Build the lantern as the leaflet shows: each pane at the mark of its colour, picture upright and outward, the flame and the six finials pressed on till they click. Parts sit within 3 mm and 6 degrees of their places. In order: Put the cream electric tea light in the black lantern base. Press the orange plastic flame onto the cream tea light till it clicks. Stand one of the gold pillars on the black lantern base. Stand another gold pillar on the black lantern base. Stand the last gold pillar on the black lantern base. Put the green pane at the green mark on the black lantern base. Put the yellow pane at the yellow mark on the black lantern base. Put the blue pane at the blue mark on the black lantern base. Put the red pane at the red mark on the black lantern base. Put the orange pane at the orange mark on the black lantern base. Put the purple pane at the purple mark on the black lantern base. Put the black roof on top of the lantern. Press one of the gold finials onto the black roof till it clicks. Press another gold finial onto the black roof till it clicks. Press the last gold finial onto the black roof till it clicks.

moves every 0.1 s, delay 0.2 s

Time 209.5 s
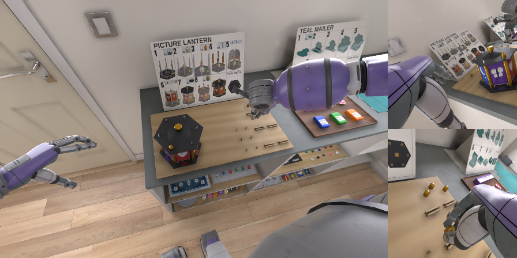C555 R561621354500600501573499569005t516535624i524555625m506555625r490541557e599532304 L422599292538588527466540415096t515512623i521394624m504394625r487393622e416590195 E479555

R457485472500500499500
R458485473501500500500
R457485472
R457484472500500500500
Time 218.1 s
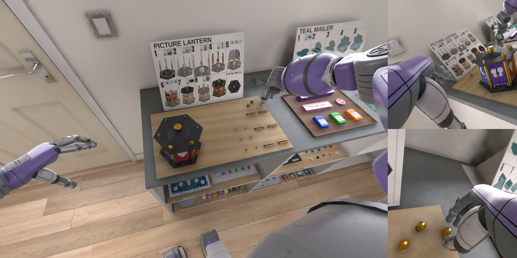C555 R585635390500600500552500585025t515527624i524567625m506567625r490541566e588540311 L422599292538588527466540415096t515512623i521394624m504394625r487393622e416590195 E479555

hold
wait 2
Rt500504500i500495500m500495500
hold
Rt500504500i500495500m500495500
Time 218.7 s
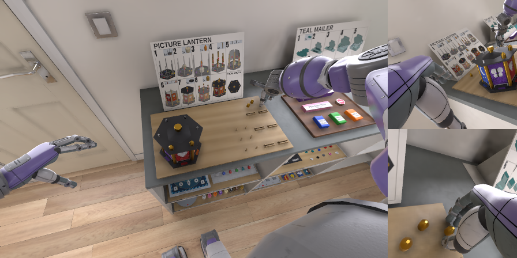C555 R585636390500600500552500585025t515527624i524567625m506567625r490541566e587541312 L422599292538588527466540415096t515512623i521394624m504394625r487393622e416590195 E479555

Rt500504500i500495500m500495500
Rt500504500i500495500m500495500
Rt500504500i500495500m500495500
Rt500504500i500495500m500495500
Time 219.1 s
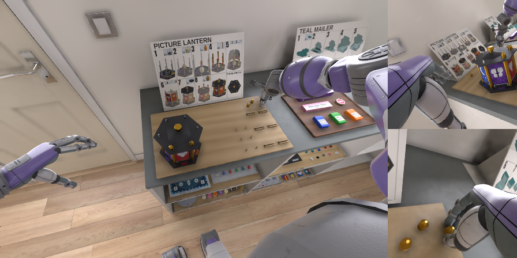C555 R585636390500600500552500585015t515531624i524561625m506561625r490541566e587541312 L422599292538588527466540415096t515512623i521394624m504394625r487393622e416590195 E479555

Rt500499500i500494500m501500500
Rt500504499i499498499m500498499
Rt501511497i498497498m500496498r500500498
Rt501516495i498496498m499494497r500500497
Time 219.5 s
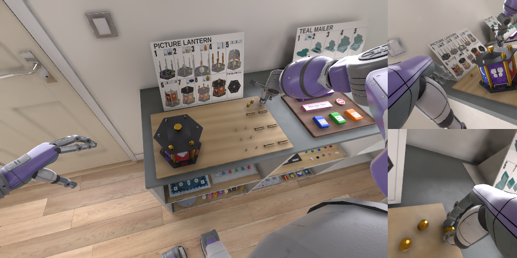C555 R585636390500600500552500585009t515533625i525555626m506557626r490541566e587541312 L422599292538588527466540415096t515512623i521394624m504394625r487393622e416590195 E479555

Rt501512496i499496498m500495497
Ri499494498m500494498r500500497
R499494499t500510497i499493498m500494498r500500497
R498483498
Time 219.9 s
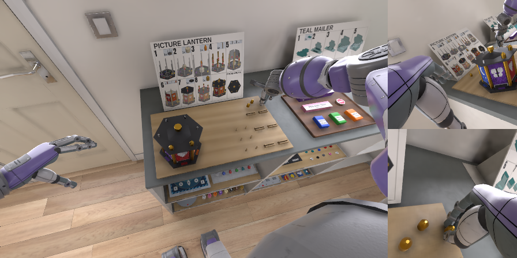C555 R585636390500600500552500585006t516536624i524557626m506557625r490541564e587541312 L422599292538588527466540415096t515512623i521394624m504394625r487393622e416590195 E479555

R490479493t500511497m499493497r500500497
R480483485t500512496e511484495
R469486478501500500500t500513496r500501497
R461484472t501515495i498493497
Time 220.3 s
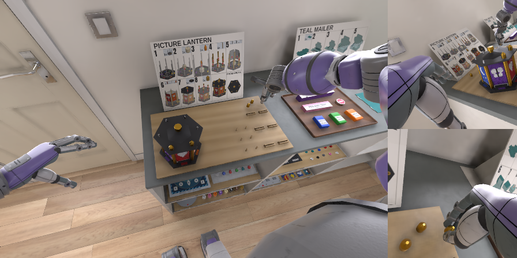C555 R582629388500600500552500585006t516535624i524555626m506556625r490541560e592535310 L421599292538588527466540415096t515512623i521394624m504394625r487393622e416590195 E479555

R457483468m500493496r500501498
R457484468500500500500r500501498
R455483468
R455483468500500500500
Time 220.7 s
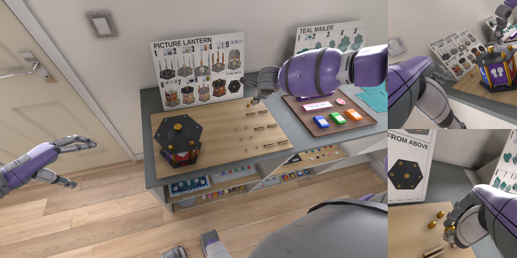C555 R565622375500600502553498585005t516536624i524555625m506556625r490542557e595532307 L422599292538588527466540415096t515512623i521394624m504394625r487393622e416590195 E479555

R456484468e490494509
R456483468500500500500e485494512
R456483468500500500500e482496513
R456484469500500500500e478498515
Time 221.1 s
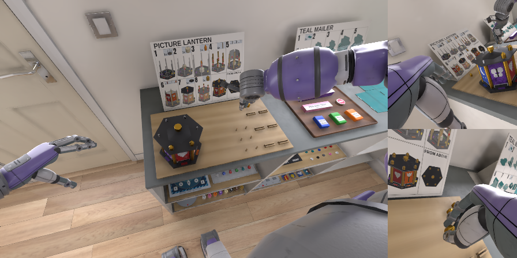C555 R549616363500600503552497585005t516536624i524555625m506556625r490542556e593530309 L422599292538588527466540415096t515512623i521394624m504394625r487393622e416590195 E479555

R456484468e473499517
R456484468500500500500e469499518
R456483469e464499518
R456483468500499500500e459499517
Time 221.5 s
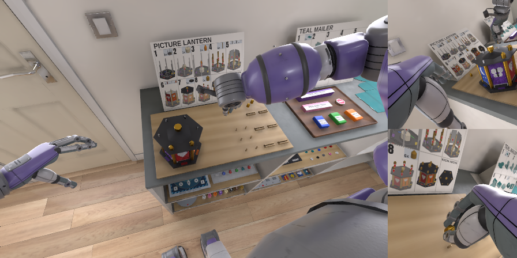C555 R527607347500600505553496585005t516536624i524556625m506556625r490542556e580529317 L422599292538588527466540415096t515512623i521394624m504394625r487393622e416590195 E479555

R459484470t500515495m500493497r500501500
R463487473500500500500e457494512
R472490479e461488509
R485494490e477488504
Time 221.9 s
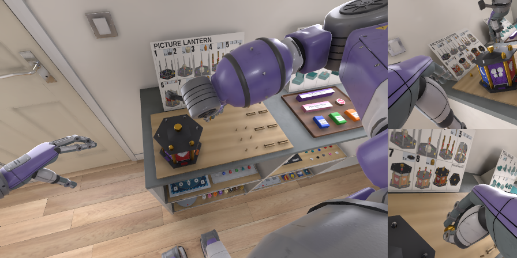C555 R508600333499600506552496585005t516536624i524556625m506556625r490543556e562528324 L422599292538588527466540415096t515512623i521394624m504394625r487393622e416590195 E479555

R494501496e488493502
R498508499500500500500e492497501
R500510500e495500501
R500504500
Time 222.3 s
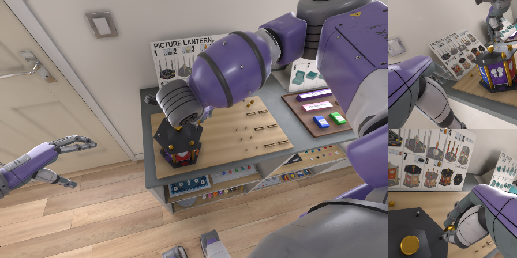C555 R502598329500600506552495585005t515536624i524556625m506556625r490543556e555524325 L422599292538588527466540415096t515512623i521394624m504394625r487393622e416590195 E479555

hold
hold
hold
R500503500
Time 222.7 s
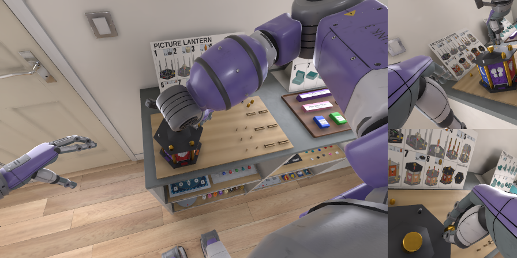C555 R502600329500600506552495585005t515536624i524556625m506556625r490543556e554524325 L422599292538588527466540415096t515512623i521394624m504394625r487393622e416590195 E479555

R499505500
R499506500
R500506500
R500507500
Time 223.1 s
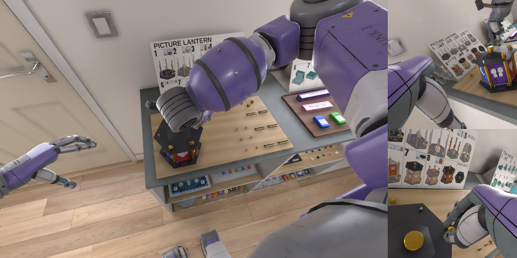C555 R502602329500600506552495585005t515536624i524556625m506556625r490543556e554525325 L422599292538588527466540415096t515512623i521394624m504394625r487393622e416590195 E479555

R500507500
R500506500
R500504500
hold
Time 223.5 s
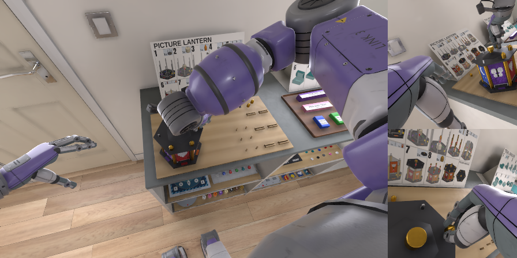C555 R502605329500600506552495585005t515536624i524556625m506556625r490543556e553527326 L422599292538588527466540415096t515512623i521394624m504394625r487393622e416590195 E479555

R500502500
hold
hold
R500500500
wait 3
Rt500509497i499495498m500496498
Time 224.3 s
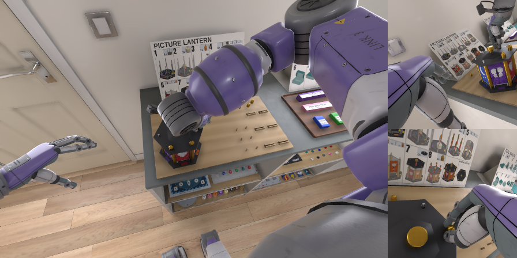C555 R502605329500600506552495585005t515536624i524556625m506557625r490543556e553527326 L422599292538588527466540415096t515512623i521394624m504394625r487393622e416590195 E479555

R500501500t500501500i500499500m500499500
Rt500499500i500501500m500501500
Rt500498500i500502500m500502500
Rt500498500i500502500m500502500
Rt500497500i500503500m500503500
Rt500491500i499508500m500508500r500499503
Rt500489500i499508500m500508500r500499505
Rt499488500r500499505
Rt499491501r500499505
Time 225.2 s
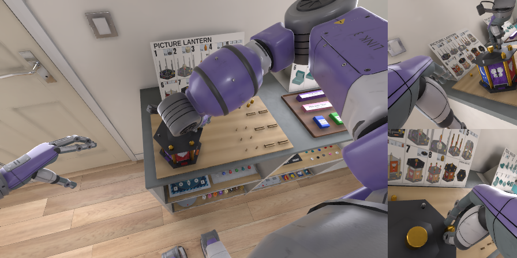C555 R502605329500600506552495585016t516532624i524563626m506563625r490543557e553527326 L422599292538588527466540415096t515512623i521394624m504394625r487393622e416590195 E479555

Rt499493501r500499505
Rr500498504
Rr500499503
R500500499t500497501
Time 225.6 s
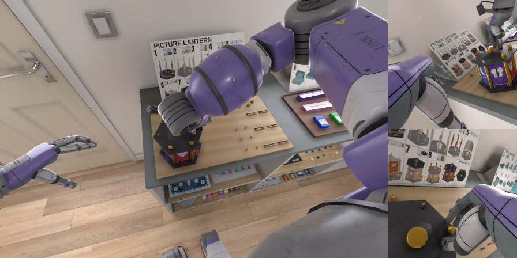C555 R502605329500600506552495585028t515524624i523567626m506567625r490541564e553527326 L422599292538588527466540415096t515512623i521394624m504394625r487393622e416590195 E479555

R500495499
R501483500t500499501
R503476503t500504500
R510482509500498500500t500505500
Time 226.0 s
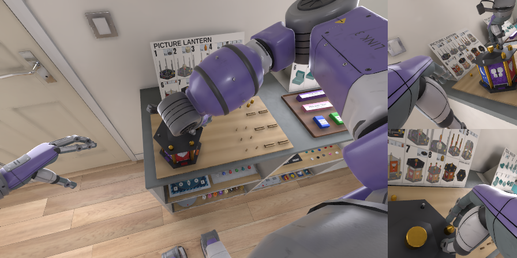C555 R502604329500600506552495585031t515521625i523567626m506567625r490540566e553527325 L422599292538588527466540415096t515512623i521394624m504394625r487393622e416590195 E479555

R519494517500496500500
R529506526499494500500t500503500
R536514532499492500500
R539517534499492500500
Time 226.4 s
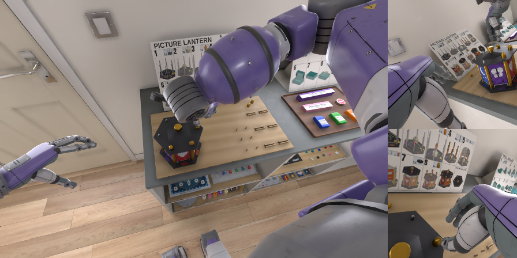C555 R507597333500600506550495587027t515525625i523567626m506567625r490540566e561521324 L422599292538588527466541415096t515512623i521394624m504394625r487393622e416590195 E479555

R539517535499492500500
R539517535500491500500
R540517535500491500500e536510479
R540517535500492500500e531513479
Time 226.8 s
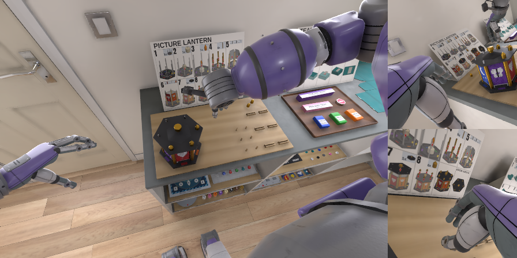C555 R525605349499600503537497593025t515527625i523567626m506567625r490540566e584523315 L422599292538588527466541415096t515512623i521394624m504394625r487393622e416590195 E479555

R540518536500492500500e525513481
R540517537500492500500
R540518535499492500500
R539517535499492500500
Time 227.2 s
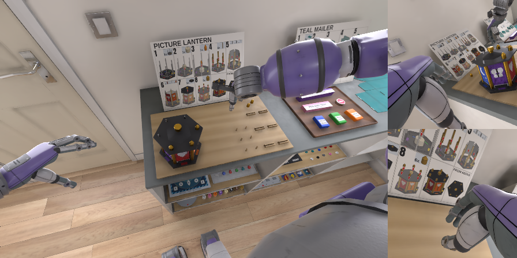C555 R542613365500600502525498597025t515527625i523567626m506567625r490540566e595528308 L421599292538588527466541415096t515512623i521394624m504394625r487393622e416590195 E479555

R538517535500492500500e503510497
R539518536500492500500
R538517534500492500500
R533514530500493500500e490511507
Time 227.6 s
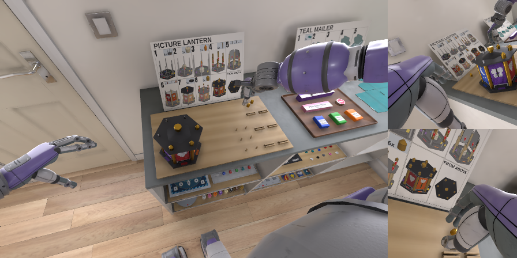C555 R560620380500600500513500599025t515527625i523567626m506567625r490540566e596531307 L422599292538588527466540415096t515512623i521394624m504394625r487393622e416590195 E479555

R526512524500495500500
R514509515501497500500
R505507508
R502510502
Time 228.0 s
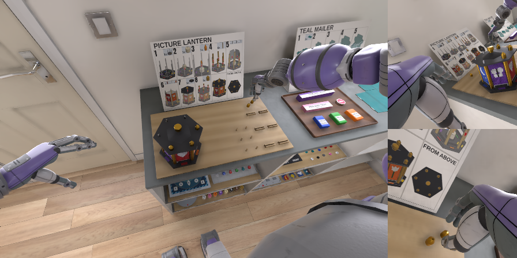C555 R573626392500600500503500600025t515527625i523567626m506567625r490540566e592535310 L422599292538588527466540415096t515512623i521394624m504394625r487393622e416590195 E479555

R500511501500500500500
hold
R500501500
hold
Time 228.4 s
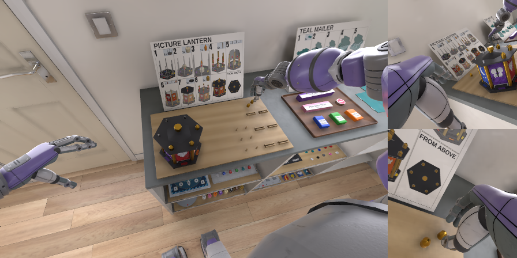C555 R573630393500600500503500600025t515527625i523567626m506567625r490540566e590537311 L422599292538588527466540415096t515512623i521394624m504394625r487393622e416590195 E479555

hold
R500508500
R500515499
R499514499
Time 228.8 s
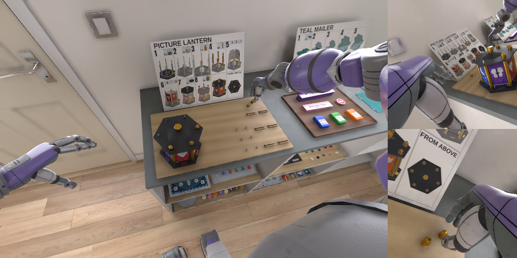C555 R574630393500600500503500600025t515527625i523567626m506567625r490540566e589538311 L422599292538588527466540415096t515512623i521394624m504394625r487393622e416590195 E479555

R500509500
R500506500
hold
hold
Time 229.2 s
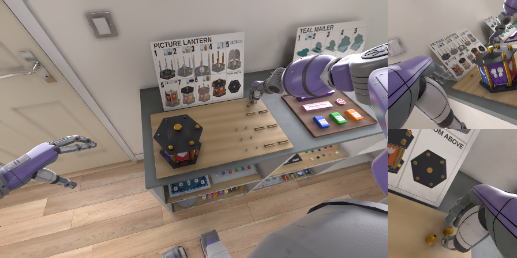C555 R573636392500600500503500600025t515527625i523567626m506567625r490540566e587541312 L422599292538588527466540415096t515512623i521394624m504394625r487393622e416590195 E479555

hold
Rt500506500i500494500m500495500
hold
Rt500507500i500494500m500495500
Rt500506500i500494500m500495500
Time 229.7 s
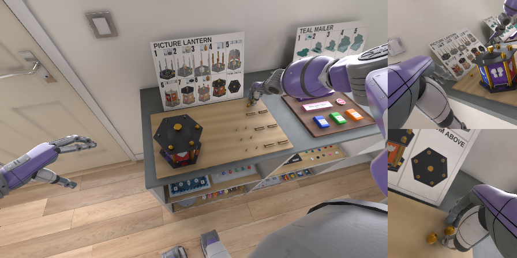C555 R573636392500600500503500600017t515531625i524563626m506564625r490540566e587541312 L422599292538588527466540415096t515512623i521394624m504394625r487393622e416590195 E479555

Rt500506500i500494500m500495500
Rt500506500i500493500m500495500
Rt500504498i500497499m500499499
Rt501510496i499496498m500496498r500500498
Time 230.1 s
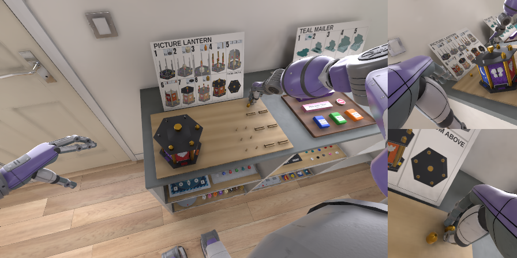C555 R573636392500600500503500600008t515535625i524558626m506559626r490540566e587541312 L422599292538588527466540415096t515512623i521394624m504394625r487393622e416590195 E479555

Rt501516494i498494497m500494497r500500497
Rt502517494i498492497m500492497
Rm499492496r500500497
R500492500r500500497
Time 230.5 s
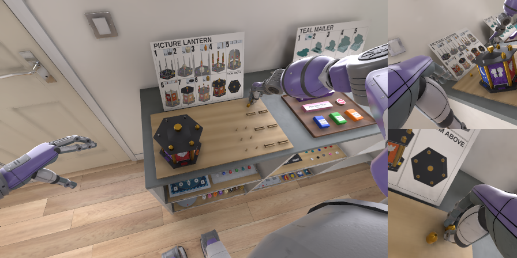C555 R573636392500600500503500600005t515538624i524557626m506559625r490540564e587541312 L422599292538588527466540415096t515512623i521394624m504394625r487393622e416590195 E479555

R500479500i498491497
R495473496t501515495m500493497r500500497
R486477490
R474482484r500501497
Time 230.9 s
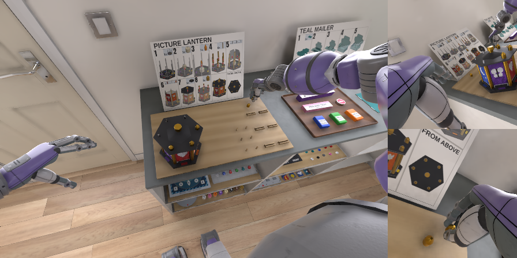C555 R573629392500600500503500600005t516538624i524557626m505558625r490540560e591536310 L422599292538588527466540415096t515512623i521394624m504394625r487393622e416590195 E479555

R463484478500500501500
R457483474501500501500
R455484472t500515494r500501498
R456485473e498494502
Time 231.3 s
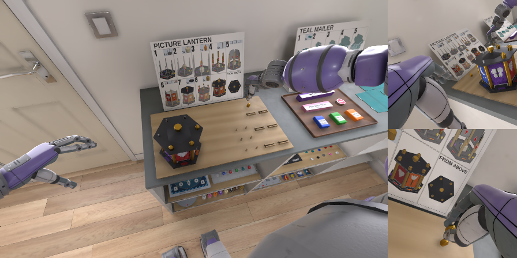C555 R558621382499600501503499600005t516538624i524557626m506558625r490541557e596533306 L422599292538588527466540415096t515512623i521394624m504394625r487393622e416590195 E479555

R454485472500500501500e495494505
R456485473501500501500e493496507
R455485472
R455484472
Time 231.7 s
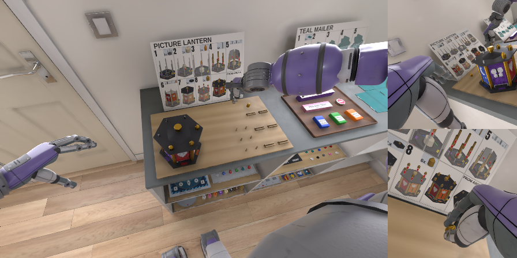C555 R540615372499600502503498600005t515538624i524556626m506558625r490542556e596531307 L422599292538588527466540415096t515512623i521394624m504394625r487393622e416590195 E479555

R455484472500500500500
R456485473
R454485472500499501500
R454484472e468497517
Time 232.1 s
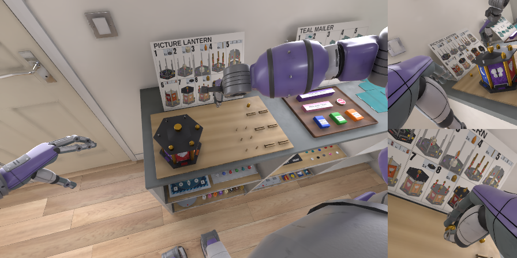C555 R518607358498600504503496600004t514538624i524556626m506558625r490542556e587531314 L422599292538588527466540415096t515512623i521394624m504394625r487393622e416590194 E479555

R455485472501500500500e463496518
R458485475
R463488477500500500500t503514495i498491496r499501500
R473490483
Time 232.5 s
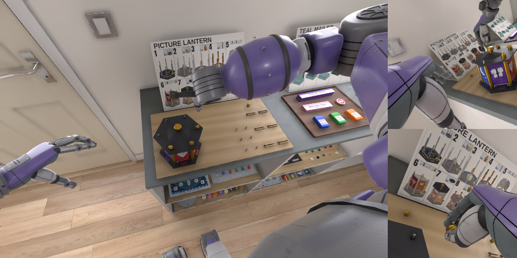C555 R499600346498600505503495600004t514538624i524556626m506558625r490542556e571530321 L422599292538588527466540415096t515512623i521394624m504394625r487393622e416590195 E479555

R486495491
R494502497
R499509499
R500509500
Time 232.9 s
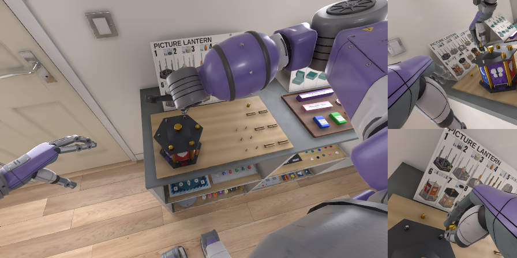C555 R491598341498600505503495600004t514538624i524556625m506558625r489543556e564530324 L422599292538588527466540415096t515512623i521394624m504394625r487393622e416590195 E479555

R500505500
hold
R500500500
hold
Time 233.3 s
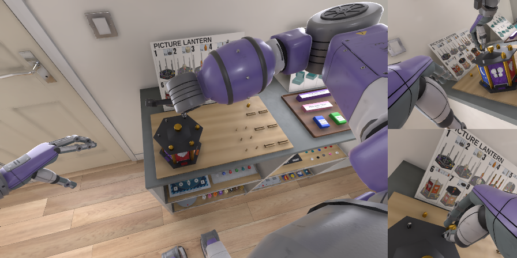C555 R491600341497600505503495600004t514538624i524556625m506558625r489543556e563532324 L422599292538588527466540415096t515512623i521394624m504394625r487393622e416590195 E479555

hold
R500502500
R500503499
R499504498500500501500
R499505498
R500506499
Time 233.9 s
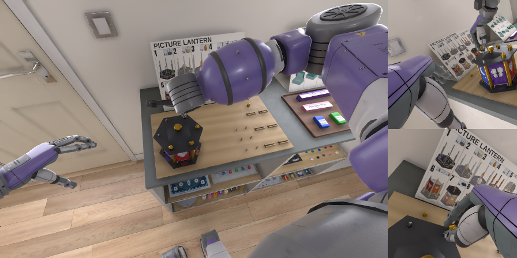C555 R491601341497600505503495600004t514538624i524556625m506558625r489543556e563532323 L422599292538588527466540415096t515512623i521394624m504394625r487393622e416590195 E479555

R500505500
R500506500
R500507500t503514496
R500506500
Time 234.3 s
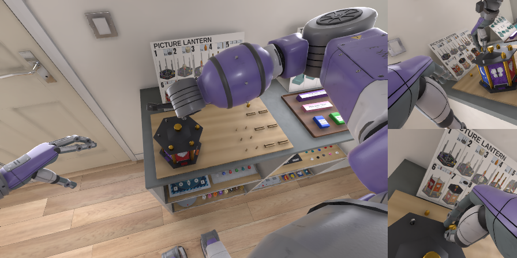C555 R490604340497600505503495600004t514538624i524556625m506558625r489543556e563534323 L422599292538588527466540415096t515512623i521394624m504394625r487393622e416590195 E479555

R500504500
hold
hold
hold
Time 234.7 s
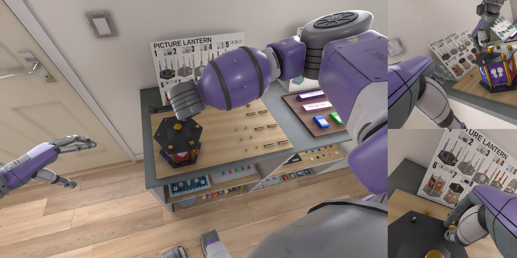C555 R490605341496600505503495600004t515538624i524556625m506558625r489543556e563534324 L422599292538588527466540415096t515512623i521394624m504394625r487393622e416590195 E479555

R500504500
R500505500
hold
hold
R501506500
hold
R501507500
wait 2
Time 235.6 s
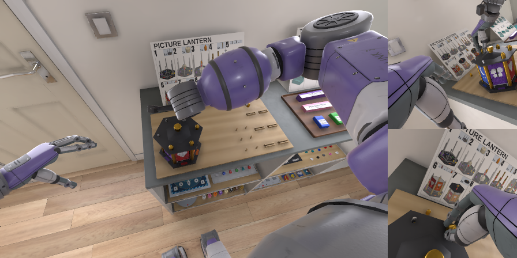C555 R490605341496600505503495600004t515538624i524556625m506559625r489543556e563535324 L422599292538588527466540415096t515512623i521394624m504394625r487393622e416590195 E479555

R500503500t502507498i499495498m500496498
R500500500500500500500t500499500i500499500m500499500
R500499500i500501500m500501500
Rt500498500i500502500m500502500
Rt500498500i500502500m500502500
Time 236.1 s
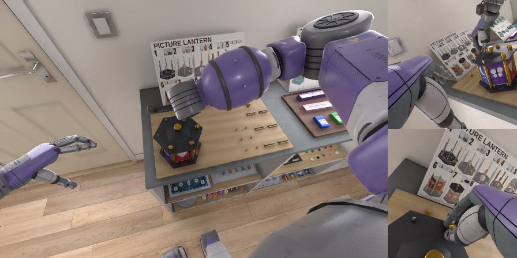C555 R490605340496600505503495600006t515537624i525557626m506559626r489543556e563534323 L422599292538588527466540415096t515512623i521394624m504394625r487393622e416590194 E479555

Rt500498500i500503500m500503500
R500499501499500499500t500492500i499508500m500508500r500498504
R500498502497500498500i499507500m500507500r500499505
R500498502496500498500m500503500r501499505
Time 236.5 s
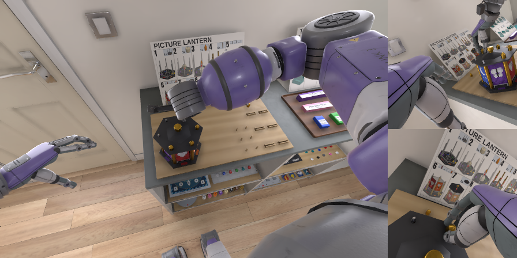C555 R490605340496600505503495600012t515535625i525560626m506562625r489543556e563534323 L422599292538588527466540415096t515512623i521394624m504394625r487393622e416590195 E479555

R500499502497500498500r501499505
R500499501r500499505
R500499500499500499500m501499500r500499504
R500500500
